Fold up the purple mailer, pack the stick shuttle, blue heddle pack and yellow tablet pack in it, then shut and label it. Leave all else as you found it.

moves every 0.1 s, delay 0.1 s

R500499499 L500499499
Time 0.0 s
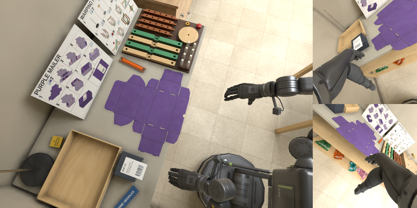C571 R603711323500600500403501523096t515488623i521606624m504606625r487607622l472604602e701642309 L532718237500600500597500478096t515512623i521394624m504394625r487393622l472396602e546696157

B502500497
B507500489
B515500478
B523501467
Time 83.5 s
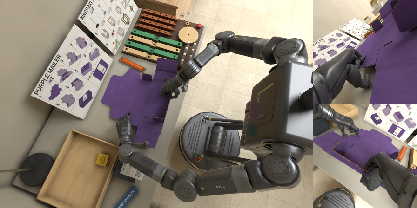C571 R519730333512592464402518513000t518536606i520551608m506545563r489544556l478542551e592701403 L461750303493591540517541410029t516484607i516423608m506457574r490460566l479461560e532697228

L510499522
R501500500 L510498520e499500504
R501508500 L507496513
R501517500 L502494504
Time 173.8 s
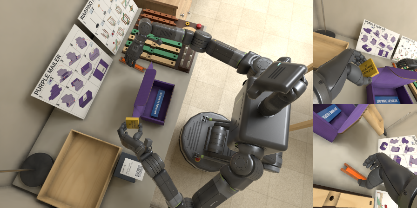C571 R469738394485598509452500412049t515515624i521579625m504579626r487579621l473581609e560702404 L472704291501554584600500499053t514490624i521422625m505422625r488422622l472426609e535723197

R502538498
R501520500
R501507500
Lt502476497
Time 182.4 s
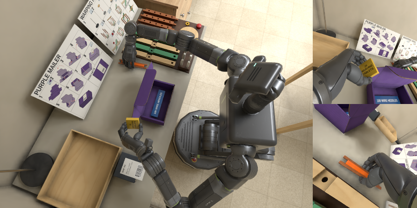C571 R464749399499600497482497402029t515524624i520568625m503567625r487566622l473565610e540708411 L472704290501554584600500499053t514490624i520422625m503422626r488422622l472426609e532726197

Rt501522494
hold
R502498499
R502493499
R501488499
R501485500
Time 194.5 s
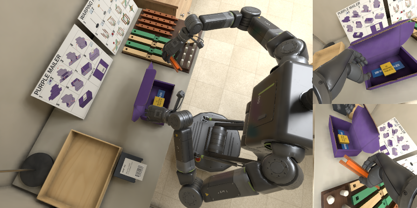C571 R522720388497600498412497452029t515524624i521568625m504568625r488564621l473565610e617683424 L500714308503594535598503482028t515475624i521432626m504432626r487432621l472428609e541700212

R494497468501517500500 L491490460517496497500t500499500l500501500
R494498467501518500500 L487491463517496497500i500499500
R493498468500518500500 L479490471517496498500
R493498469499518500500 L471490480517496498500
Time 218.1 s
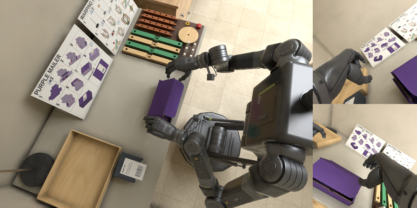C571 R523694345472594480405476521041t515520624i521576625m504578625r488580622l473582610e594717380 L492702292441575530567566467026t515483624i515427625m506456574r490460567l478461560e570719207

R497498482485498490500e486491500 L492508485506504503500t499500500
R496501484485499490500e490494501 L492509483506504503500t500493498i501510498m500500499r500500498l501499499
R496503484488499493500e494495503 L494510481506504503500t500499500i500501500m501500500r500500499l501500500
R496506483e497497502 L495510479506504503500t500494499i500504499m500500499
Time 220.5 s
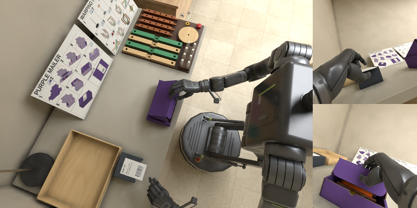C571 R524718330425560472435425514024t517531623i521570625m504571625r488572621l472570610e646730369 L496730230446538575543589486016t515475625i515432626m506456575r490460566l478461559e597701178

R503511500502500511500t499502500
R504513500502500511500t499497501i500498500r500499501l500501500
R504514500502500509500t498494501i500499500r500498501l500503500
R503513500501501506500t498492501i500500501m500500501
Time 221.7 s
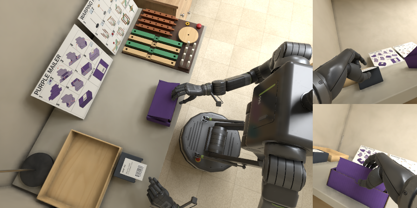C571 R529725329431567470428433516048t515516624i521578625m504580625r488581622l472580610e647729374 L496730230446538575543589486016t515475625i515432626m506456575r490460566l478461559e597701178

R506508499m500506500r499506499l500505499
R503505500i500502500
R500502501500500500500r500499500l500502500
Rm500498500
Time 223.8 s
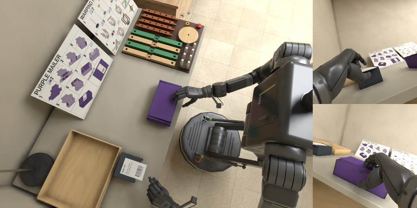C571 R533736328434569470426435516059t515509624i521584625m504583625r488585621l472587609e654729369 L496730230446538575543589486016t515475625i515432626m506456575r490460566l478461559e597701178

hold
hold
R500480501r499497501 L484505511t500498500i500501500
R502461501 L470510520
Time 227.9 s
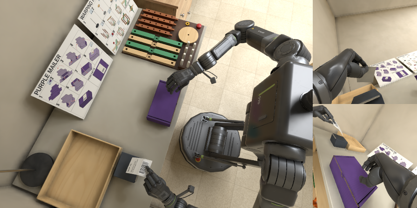C571 R523718341466590472420457459025t515527624i521566625m504567625r487568622l473571610e613690420 L493708248440523577526596491000t514455623i517448625m506455563r490457556l478459551e598708183

R488492515510486493500t501514496i500494498m500496499 L520498552
R489493515510486493500t501509498i500496500m500498500e477469505 L520499552
R489494514509486494500t499492502i500505501m500503501e479476501 L520499552500501501500t507468481i508537476
R490497515509486494500i500506502 L520499551500501502500
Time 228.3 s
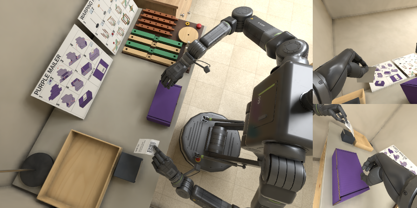C571 R518715348480596480427472438009t516538621i521561624m504564624r487568622l473571610e604677422 L502708270440522577526596492000t514455623i517448625m506455563r490457556l478459551e601717193

R491499515509485493500 L520499552
R492500515509485493500t500496501 L520499551501500501500
R493501515510486494500 L520500551
R493502515510486494500 L518500552500500501500
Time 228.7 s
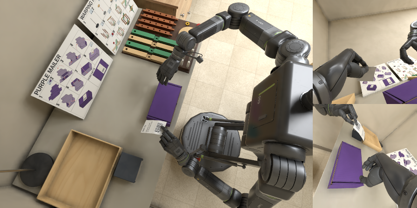C571 R515715355493599490441488420025t515527624i521567625m504567625r487568622l473571610e595673420 L510707293440520577524597493000t515455623i517447625m506455563r490457556l478459551e605726208

R493502514509487494500 L516501551
R496501509506491497500 L513502552500501501500
L510503553501501501500
R500499500500500500500 L509503553
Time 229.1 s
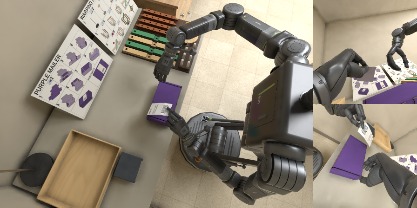C571 R513716360500600500454500411026t515526624i521567625m504567625r487568622l473571610e590672417 L517708316440519577522597493000t515455623i517447625m506455563r490457556l478459551e606732227

L508503549500500501500
L505502531
L502500510
hold
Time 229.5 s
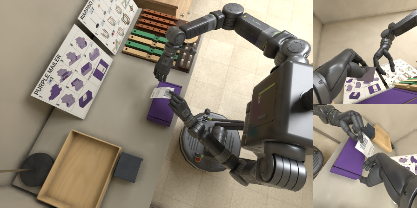C571 R513716360500600500454500411026t515526624i521567625m504567625r487568622l473571610e590672417 L519709333439518577521598493000t515455623i517447625m506455563r490457556l478459551e606733239

hold
Lt507468482i508537476
hold
R501499499
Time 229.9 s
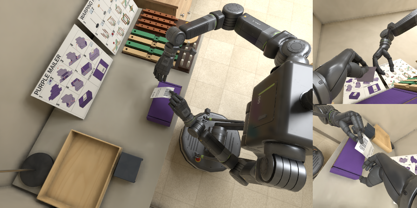C571 R513716360500600500454500411026t515526624i521567625m504567625r487568622l473571610e590672417 L519709333439519577521597493000t515455623i517447625m506455563r490457556l478459551e606733238

R502499498 L500500497
hold
R500499498
hold
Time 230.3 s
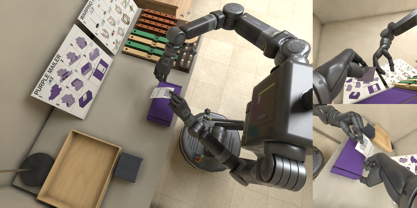C571 R513716360500600500454500411026t515526624i521567625m504567625r487568622l473571610e590672417 L519710332439519577521597493000t515455623i517448625m506455563r490457556l478459551e606733238

hold
L500510500505499498500
L501520500510497497500
L501525500513496497500
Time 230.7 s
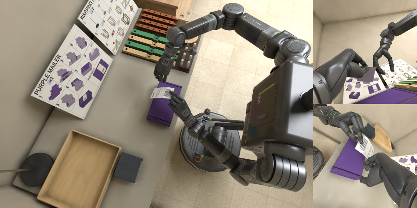C571 R513716360500600500454500411026t515526624i521567625m504567625r487568622l473571610e590672417 L519713332439516578523597498000t515455623i517448625m506455563r490457556l478459551e609733242

L501524500512496497500e510499518
L503521499507498495500t508468482e504500504
L505517497501500494500e502500493
L506515496498501494500e504499491
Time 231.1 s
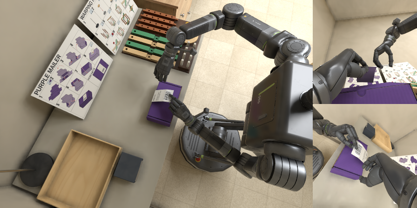C571 R513716360500600500454500411026t515526624i521567625m504567625r487568622l473571610e590672417 L520722332436509577529595512000t515456623i517448625m506455563r490457556l478459551e612733245

L506514496498501494500
L506511497498501493500
R500500497 L506507498498502492500
R496502482500498500500 L506504498498502491500
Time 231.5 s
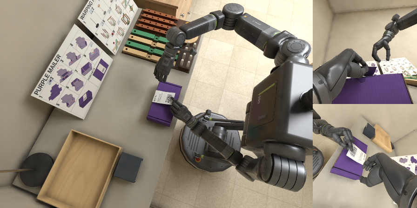C571 R513716360500600500454500411026t515526624i521567625m504567625r487568622l473571610e590672417 L523728331439518577538592509000t515456623i517448625m506455563r490457556l478459551e615732242

R491505464501497500500 L505504497498502492500
R489507456501497500500e474503480 L502502497499501495500
R491510457500496500500e477503480
R497521466500496500500 L500499499
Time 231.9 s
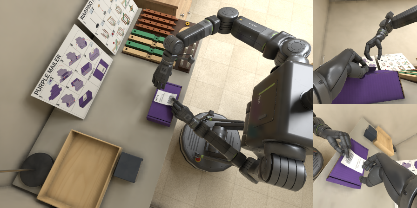C571 R510719345500600500457500409026t515526624i521567625m504567625r487568622l473571610e580673409 L525730330443525578547588506000t515456623i517448625m506455563r490457556l478459551e618732241

R502529474500497500500
R503526486
R502518495 Lt506476488i506530483
R501514499 L499498499t502491497i502511496
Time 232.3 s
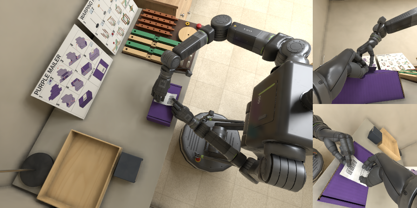C571 R510729336500600500461501408026t515526624i521567625m504567625r487568622l473571610e579679405 L525730330443525578547588506000t515456623i517448625m506455563r490457556l478459551e618732241

R501514499 L498496499t500501500i500499500
R501512500 L498493499i500499500
L498494499t500500499i499498500
Ri500502500 L498496499t501499499i499497500
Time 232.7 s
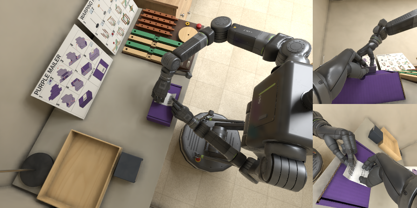C571 R510731336500600500461500408026t515525624i521566625m504567625r487568622l473571610e578680405 L524729331443525578547588506000t514461624i517447625m506455563r490457556l478459551e617732241

Lt501503499i499494500m500500502r500501501l500501501
Rt500502501i500503501 L502498498t502507499i499492500r500501502l501502503
Rt500503500i500500501 L505499497t502508499m500501507r500502506l501502505
Rt501508499i500497500m500498500 L506499497t503505499m500501504r500501504
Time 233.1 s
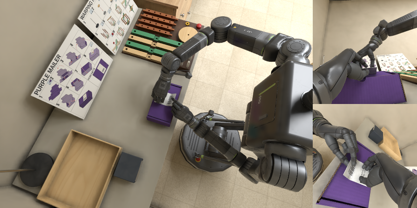C571 R510731336500600501461500408026t515526624i521566625m504568625r487568622l473571610e578679405 L525728330442525578547588506006t513468624i516440625m506455565r490458557l478460553e618732241

Rt501512497i500495499m500497499 L510500496t504503500m500501506r500501507
Rt500509498i500497499 L519500493t505502500m500500505r500501505l500500502
Rt499506499i500499500m500499500 L526500491t506501500m500500505r500501503
R501510501t498499500i500503501m500502501 L520499493t507500500m500500502r500500502l500500502
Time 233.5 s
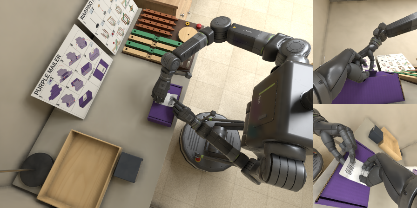C571 R510731335500600500461500408014t518533623i521561624m504563623r487568622l473571610e578680405 L529728329442525578547588506009t511471624i515437625m507457572r490460565l478461557e623730238

Rt497496501 Lt508500500m500500501r500500501
Ri500505502 Lt509499500l501500502
Rt497495502i500506502 Lt509498500
Rt497494502m500504502 Lt509498500
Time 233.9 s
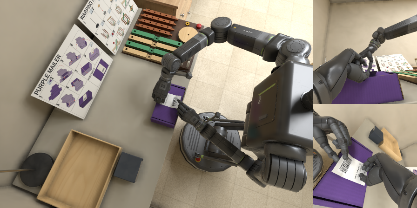C571 R511731335500600499461499408013t518534622i521560624m504563623r487568622l473571610e579680405 L532728327442525578546588506009t513471624i515437625m507457574r490460566l479461559e625729237

Lt501498500
L499500500t496499500
Rt497493502 L502496498t495499500
R500509503 L507490494t497503500i500497500
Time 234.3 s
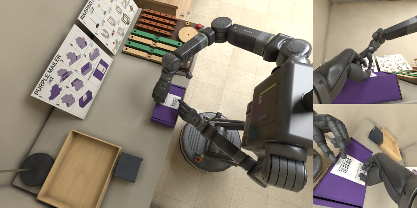C571 R511731335499600499461499408013t518534622i521561624m504564624r487568622l473571610e579680405 L534727327443525578547588506007t517469624i515437625m507457574r490460566l479461560e626729237

R501500502 L513483486t499509500i500491500e511495480
R505489501 L517479478499500500500t500514500i500486500e514491471
R518484494 L508482469494500501500t500514500i500486500
R531484488t499498500i500502500 L496488463487500502500
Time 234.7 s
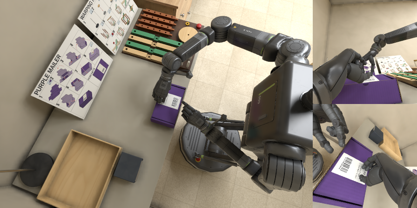C571 R512728335500600500461500408023t516528624i521566625m504567625r487568622l473571610e580678407 L539720320443526578547588505023t515479624i515426626m507457574r490460566l479461560e631726226

R540493486e515497514 L489491459483500502500
R539500487e514498512 L488492460483499502500
R525506491t500499500 L487492460483499502500
R510511496 L487492460483499502500
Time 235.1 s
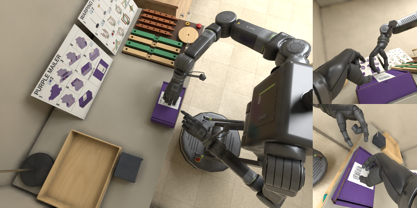C571 R528726330500600501461500408025t515527624i521568625m504567625r487568622l473571610e586678412 L535717302441543569544588483033t515486624i515420625m507457574r490460566l479461560e628721209

R501514500 L487492460483499502500
R498514501 L488493463484499501500
R489508503 L492495477489499501500
R479502507 L497498492
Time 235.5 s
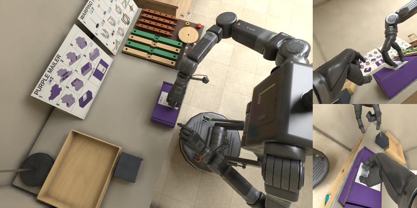C571 R529731329500600500461500408026t516526624i521567625m504566625r487568622l473571610e586680411 L530714285440557556542582462033t515486624i515420625m507457574r490460566l479461560e624713194

R473502510
R470502511m500502501 L498500501500500500500
R470502511t498500500 L498500501
R472501510
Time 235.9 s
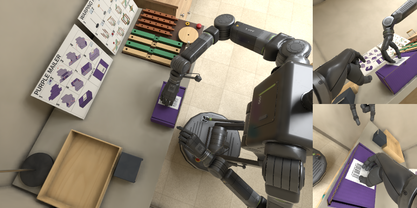C571 R518731333500600500461500408025t516526624i521567625m504566625r487568622l473571610e581680407 L530714285439557555542582461033t515486624i515420625m507457574r490460566l479461560e624713194

R480492507i499500500m499502501
R491480506t498497500i499503500m499505501r500502500l500502500
R506474516498503502500t500491500i500508500m500509500r500508500l500508500e512487517
R520477531496506503500t501488500i500511500m500511499r500511500l500511500e531488531
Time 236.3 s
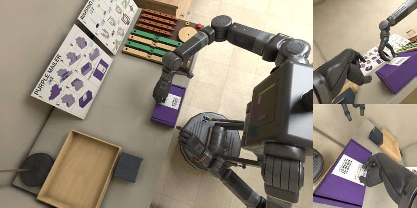C571 R512726336500600500461500408029t514525624i520569625m504570626r487570622l473572610e581676409 L529714285439557555542582461033t515486624i515420625m507457574r490460566l479461560e624713194

R526480539495508503500t501491500
R526480540495508503500
R525480539494508502500m500501500
R525481539495508502500
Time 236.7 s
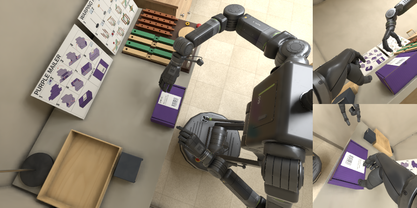C571 R522717352494600493450491414049t515515624i521579625m504580625r487579622l473582610e600673422 L530714285439557555542582461033t515486624i515420625m507457574r490460566l479461560e623713194

R525481539495508502500
R524481537495508502500
R515488523497505501500
R505496509499502500500
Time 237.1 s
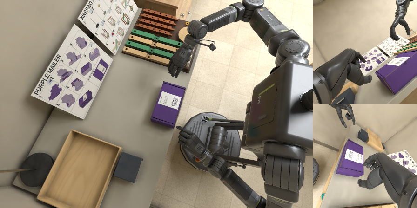C571 R532709368489599487441483421050t515514624i521579625m504580625r487580622l473582610e619668429 L530714285439557555542582461033t515486624i515420625m507457574r490460566l479461560e623713194

hold
hold
hold
hold
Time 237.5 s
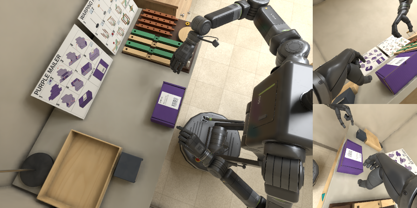C571 R533709368490599486440483422050t515514624i521579625m504580625r487580622l473582610e619668429 L530714285439557555542582461033t515486624i515420625m507457574r490460566l479461560e624713194

R498500500
L499500501
hold
hold
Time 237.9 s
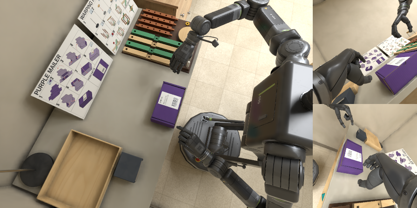C571 R533709369490599486440483422050t515514624i521579625m504580625r487580622l473582610e619668429 L530714285439557555542582461033t515486624i515420625m507457574r490460566l479461560e623713194

hold
hold
hold
hold
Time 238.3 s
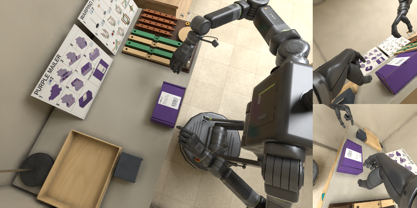C571 R533709369490599486440483422050t515514624i521579625m504580625r487580622l473582610e619668429 L530714285439557555542582461033t515486624i515420625m507457574r490460566l479461560e623713194

hold
hold
hold
hold
